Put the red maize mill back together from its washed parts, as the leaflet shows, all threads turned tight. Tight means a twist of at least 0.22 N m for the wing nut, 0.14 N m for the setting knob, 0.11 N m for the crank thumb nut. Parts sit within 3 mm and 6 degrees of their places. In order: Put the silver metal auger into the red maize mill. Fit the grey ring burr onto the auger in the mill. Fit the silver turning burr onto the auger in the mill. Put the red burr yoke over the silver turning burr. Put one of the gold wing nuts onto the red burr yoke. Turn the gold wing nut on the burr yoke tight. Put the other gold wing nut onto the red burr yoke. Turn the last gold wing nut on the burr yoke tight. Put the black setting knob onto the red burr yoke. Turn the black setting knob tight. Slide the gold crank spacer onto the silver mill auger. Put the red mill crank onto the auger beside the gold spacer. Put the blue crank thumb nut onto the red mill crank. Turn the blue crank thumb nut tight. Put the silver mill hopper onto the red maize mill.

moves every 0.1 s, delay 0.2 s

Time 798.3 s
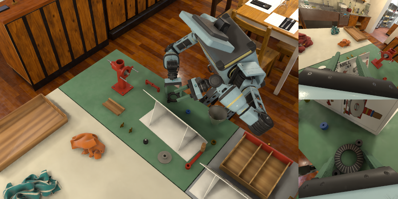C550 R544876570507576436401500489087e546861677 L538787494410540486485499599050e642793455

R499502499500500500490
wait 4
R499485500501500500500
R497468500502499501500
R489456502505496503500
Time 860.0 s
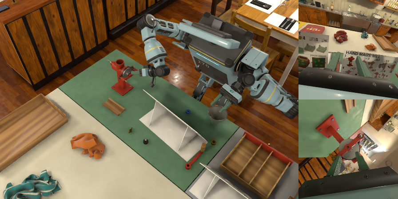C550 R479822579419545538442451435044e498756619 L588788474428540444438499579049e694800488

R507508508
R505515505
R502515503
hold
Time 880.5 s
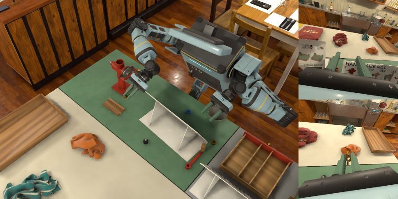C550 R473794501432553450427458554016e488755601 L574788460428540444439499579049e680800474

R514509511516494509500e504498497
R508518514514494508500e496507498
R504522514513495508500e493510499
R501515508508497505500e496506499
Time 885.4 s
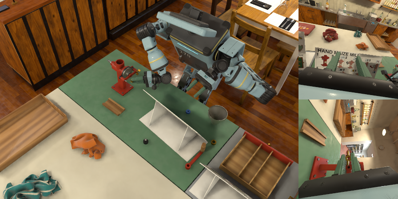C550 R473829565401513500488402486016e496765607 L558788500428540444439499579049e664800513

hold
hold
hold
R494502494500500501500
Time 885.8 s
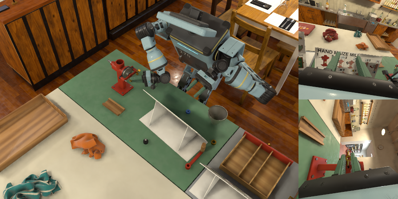C550 R472829565401513500487402486016e495765607 L558788500428540444439499579049e664800513

R487503489
R486504488
R487503490
R493502494
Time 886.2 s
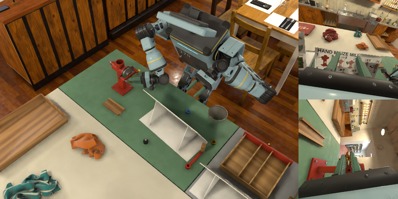C550 R469830562401512500488402486016e495767606 L558788500428540444439499579049e664800513

hold
hold
hold
hold
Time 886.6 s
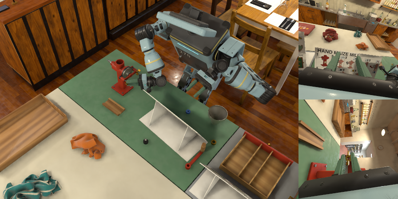C550 R466831560401512500488402486016e495768606 L558788500428540444439499579049e664800513

R500499500
R499499501501501500500
R498499502
R496500503
R496500504
R496500504
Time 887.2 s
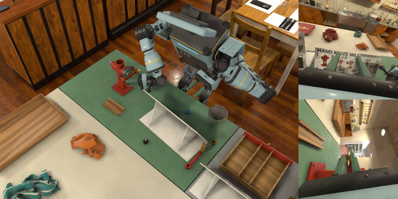C550 R466831561401512501488402485016e494767607 L558788500428540444439499579049e664800513

R496500504
R496500504
R496501504
R500500500500500500500
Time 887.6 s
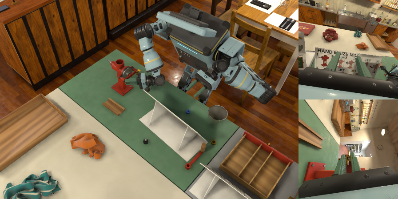C550 R464830562401512501488402485016e493767608 L558788500428540444439499579049e664800513

hold
hold
hold
hold
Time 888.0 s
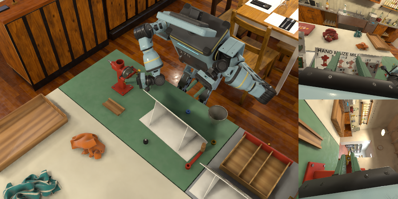C550 R464830562401512500488402485016e493767608 L558788500428540444439499579049e664800513

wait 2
R499501501500501499500
R498501502
R496501504
R495501505
R500500500500500500500
hold
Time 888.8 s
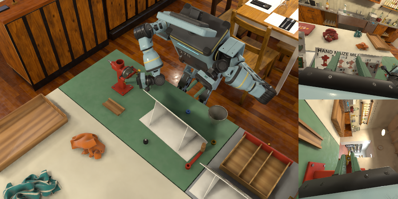C550 R464830562401512500488402485016e493766608 L558788499428540444439499579049e665800513

hold
hold
hold
hold
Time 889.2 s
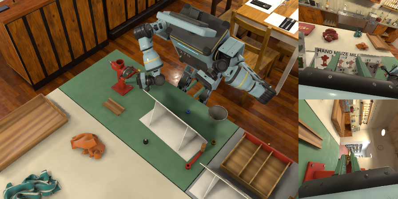C550 R464830562401512500488402485016e493767608 L558788500428540444439499579049e664800513

R499501501500500500528
hold
hold
hold
hold
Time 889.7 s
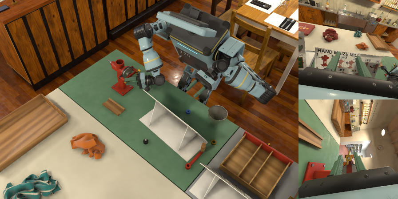C550 R463831562401512500488402485044e493767608 L558788500428540444439499579049e664800513

hold
R501499499500499498500
R503496495502493495500
R504494493503487493500
R503495496503484492500
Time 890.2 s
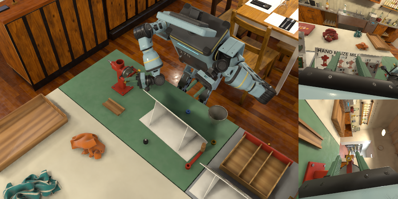C550 R464830562401514498486402485044e492765610 L558788500428540444439499579049e664800513

R500497498503486493500e481489522
R495501494502492496500e482503513
R490504489e490508503
R488499486
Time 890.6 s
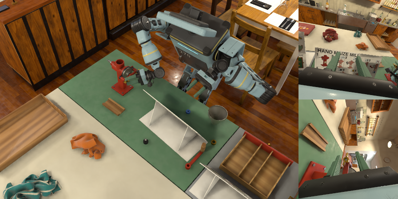C550 R464828560405525479480405477044e486760617 L558787500428540444439499579049e665800513

R489492488
R493489493e496500504
R497487497e493500507
R501485503e492498509
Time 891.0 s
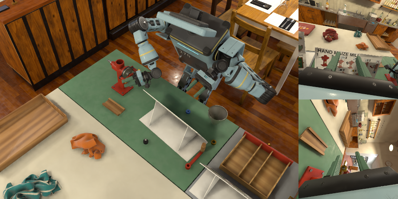C550 R460827555406525478480405476044e484761618 L558788499428540444439499579049e664800513

R506485509
R511488515
R513492518
R514499519
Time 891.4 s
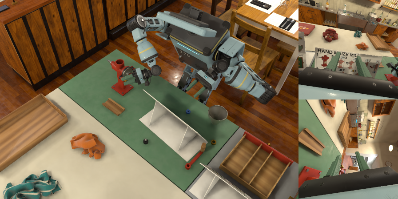C550 R462822556406525478480405477044e482759621 L558788499428540444439499579049e665800513

R512506515
R508511509
R503514503
R499517499
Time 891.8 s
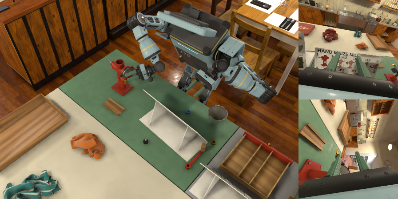C550 R466822563406524478481405477043e482759622 L558788500428540444439499579049e664800513

R495518494
R489515488
R484509484
R484501484
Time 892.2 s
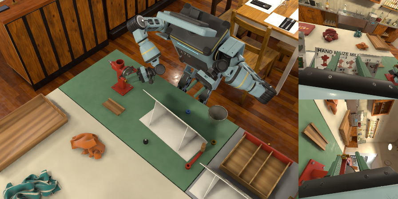C550 R466828561406525478481405477043e482763619 L558788500428540444439499579049e665800513

R488494487
R493488492
R497486497
R501484502499500500500
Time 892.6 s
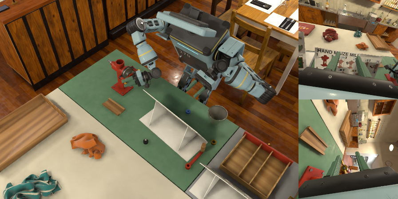C550 R460828555406525479480405476045e481764619 L558788500428540444439499579049e664800513

R506483506
R511487513
R514493518e504489505
R514499519
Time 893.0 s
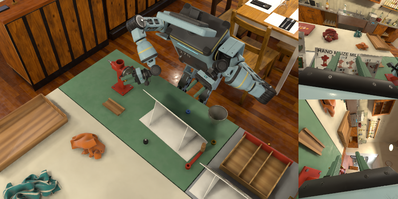C550 R461822556406525478480405477044e481760622 L558788499428540444439499579049e665800513

R512506516
R508512509
R503515503
R499517498
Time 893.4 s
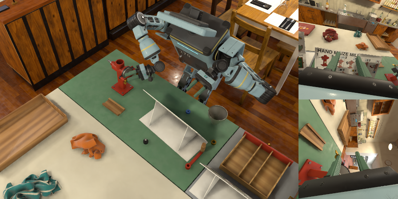C550 R466822563406525478480405478043e482758622 L558788500428540444439499579049e664800513

R493516493
R487513487
R483508484
R483501484
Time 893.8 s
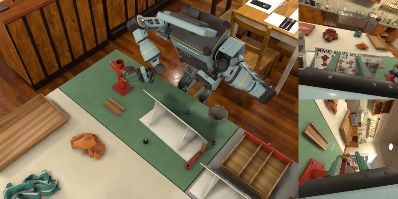C550 R466828561406525478480405477043e482763619 L558788500428540444439499579049e664800513

R488494487
R493489492
R498486496
R502483501
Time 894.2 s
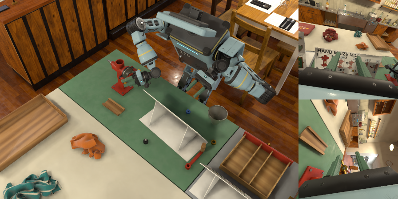C550 R459828555406526479479405477045e481764619 L558788500428540444439499579049e664800513

R506483506
R511484512
R515491517
R515499519
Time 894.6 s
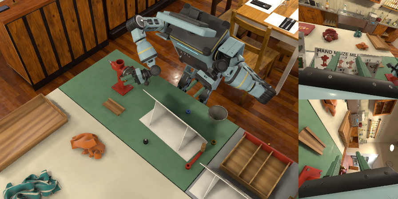C550 R461822556406525478480405477044e481759622 L558788499428540444439499579049e664800513

R512507516e503498499
R508512509
R503514503
R500517499
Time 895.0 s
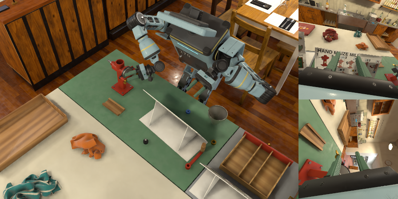C550 R466822563406525478480405478043e482758622 L558788500428540444439500579049e664800513

R496518495
R490519489
R483520482
R478517476
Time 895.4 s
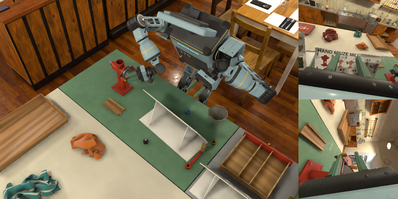C550 R466824563405522479482404479038e482761620 L559787500427540444439500579049e664800513

R494505494501500499500 B500500500
R494506494
R495507494499499500497 L496502495
R494507494
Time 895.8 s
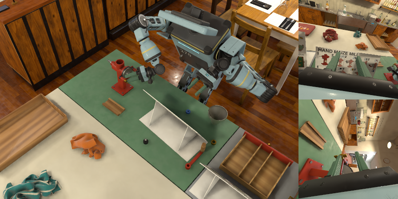C550 R466824562404523482481405476041e483761619 L558788500428540444439499579049e664800513

hold
hold
R494505494
R495504495
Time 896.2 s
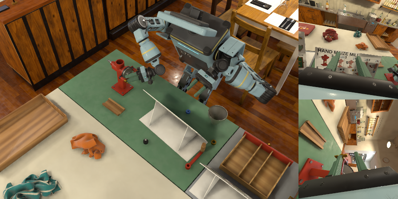C550 R466824563404523483481405477037e483761619 L559787500427540444439500579049e664800513

hold
R496503496
R496503497
R497502497
R497502498
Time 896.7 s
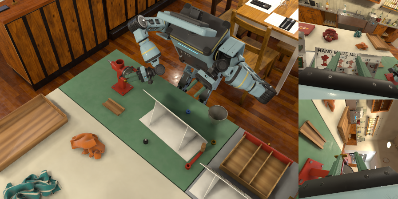C550 R466824563404523482481405477038e483761619 L558788500428540444439499579049e664800513

R498501499
R499501499
R500501500500498499505
R503500504500497498500
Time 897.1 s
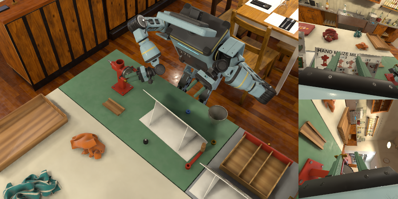C550 R466824563404523482481404477038e483761620 L558788500428540444439499579049e664800513

R506502507500496497500
R504500505
R500501502
R498501500
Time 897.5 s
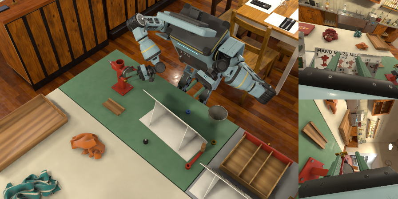C550 R467824565406525477480405477044e481759622 L558788500428540444439499579049e664800513

hold
hold
hold
R499501499
R498503497
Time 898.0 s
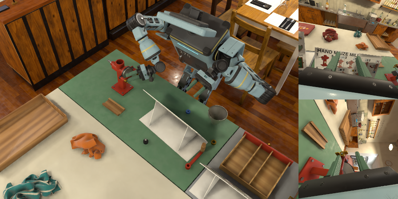C550 R467824565406525478480405477044e481760622 L558788500428540444439499579049e664800513

R498505497
R498505497
R498504497500500501500
R498504497
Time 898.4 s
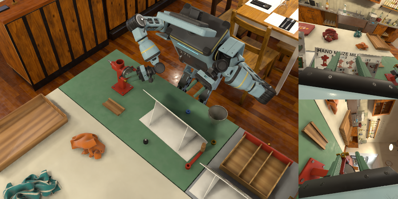C550 R466826563406526478480405477044e481761622 L558788500428540444439499579049e664800513

R497505497
R495505496
R495504496
R495502496
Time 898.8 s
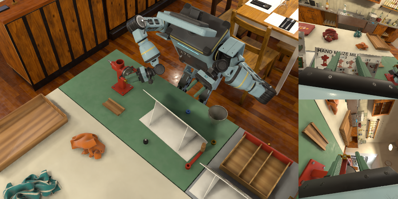C550 R465827562406525478480405477043e481762620 L558788500428540444439499579049e664800513

R495502496
R495502496
R496502496
R496502496
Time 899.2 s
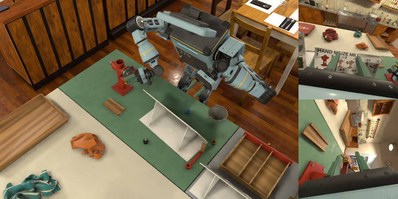C550 R463828561406525478480405477044e481763620 L558788500428540444439499579049e664800513

R497501496
R497501496
R497501496
R496499496
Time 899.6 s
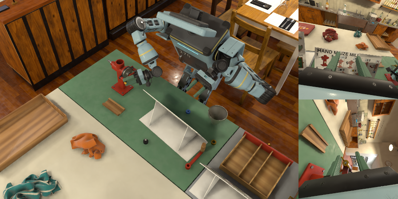C550 R462829559406525478481405477044e481764619 L558788500428540444439499579049e664800513

R496498496
R496498496
R497498496
R497498496
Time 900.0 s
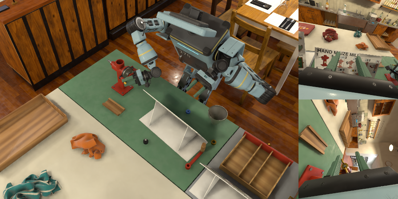C550 R460828557406525478480405477044e481764619 L558788500428540444439499579049e664800513

R496497495
R497497496
R498496498
R498493498
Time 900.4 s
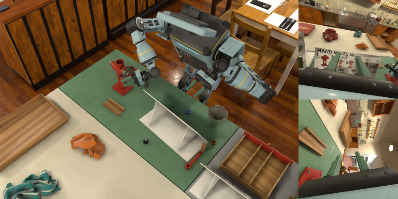C550 R459828555406525478480405477044e481764619 L558788500428540444439499579049e664800513

R498492498
R498492498
R499492498
R500494502
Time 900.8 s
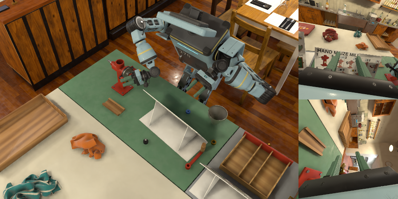C550 R458825555406525478480405477044e481763620 L558788500428540444439499579049e664800513

R502495504
R502495504
R502495504
R502495504
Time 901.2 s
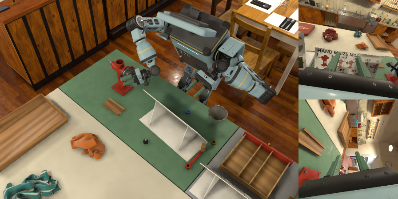C550 R459823555406525477480405477044e481762621 L558788500428540444439499579049e664800513

R502496504
R502496505
R503497505
R503497506e503494501
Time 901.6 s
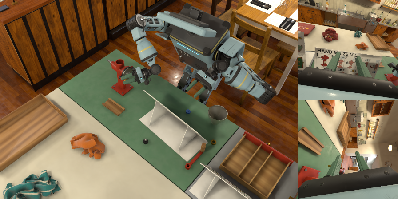C550 R460822556406525477480405477044e481760622 L558788500428540444439499579049e664800513

R504497507
R504497507
R504499507
R504499506
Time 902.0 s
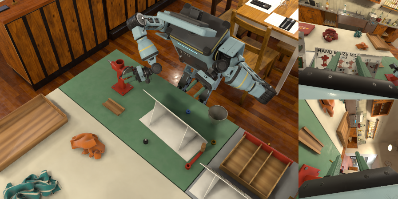C550 R462820558406524477481405477044e482759623 L558788500428540444439499579049e664800513

R504498506
R504498505501500500500
R503501504
R503502503
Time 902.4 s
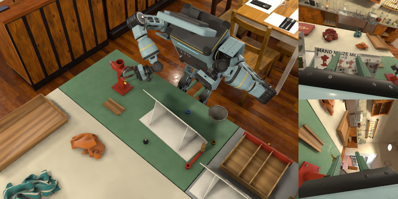C550 R463820561406525478481405477044e482757623 L558788500428540444439499579049e664800513

R504503504
R504503504
R504503504
R504502504
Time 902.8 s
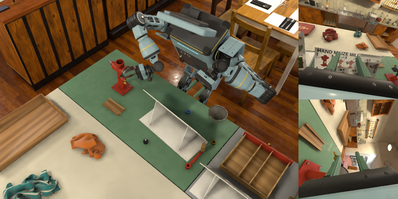C550 R465821562406525478481405476043e482758623 L558788500428540444439499579049e664800513

R504502504
R503504503
R503506503
R502507503
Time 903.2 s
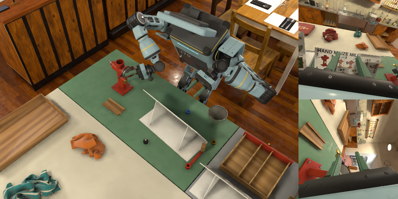C550 R466821563406524478481405477042e482758623 L558788500428540444439499579049e664800513

R503507503
R500500500500500500500
hold
hold
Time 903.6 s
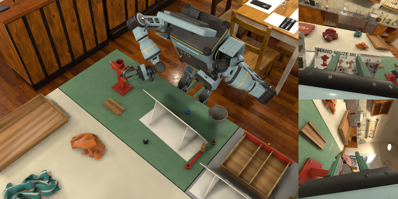C550 R466823564405523477482404477044e482759622 L558788500428540444439499579049e664800513

R500500500
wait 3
R499503500
R499506500
R498508500501501499500
